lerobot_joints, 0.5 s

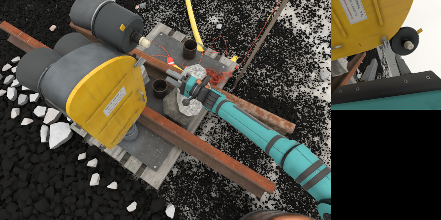R joints -22 31 90 -41 -39 127, 996 471 882, 70 72 0, 4 -4 100, 50. Camera 512 579 1743, 36 -7 -93, -20 -98 -1
{"j1.pos": -21.7, "j2.pos": 30.7, "j3.pos": 90.1, "j4.pos": -40.8, "j5.pos": -38.7, "j6.pos": 127.2, "grip.pos": 45}

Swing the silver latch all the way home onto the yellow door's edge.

{"j1.pos": -21.7, "j2.pos": 30.5, "j3.pos": 90.4, "j4.pos": -41.0, "j5.pos": -38.8, "j6.pos": 127.3, "grip.pos": 45}
